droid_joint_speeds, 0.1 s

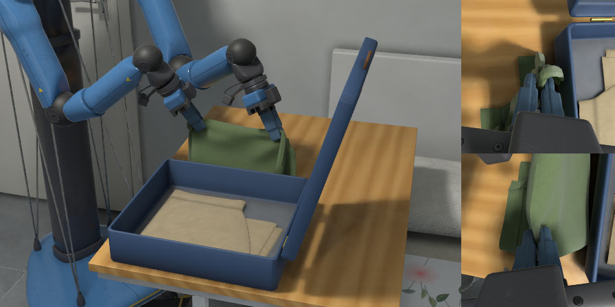R joints -26 15 115 17 -100 -11, 506 59 158, 30 46 -84, 72 -69 -12, 7. L joints -8 29 93 -8 -90 22, 689 161 157, 53 6 -85, 25 -96 9, 8. Torso joints 648. Base. Camera 1710 -969 886, -65 61 -46, 69 72 -1

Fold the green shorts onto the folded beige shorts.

[0.04, 0.01, -0.04, 0.03, 0.01, -0.03, 0.95, -0.02, 0.04, -0.09, -0.02, 0.03, 0.02, 0.92, 0.000, 0.069, -0.115, 0.00]
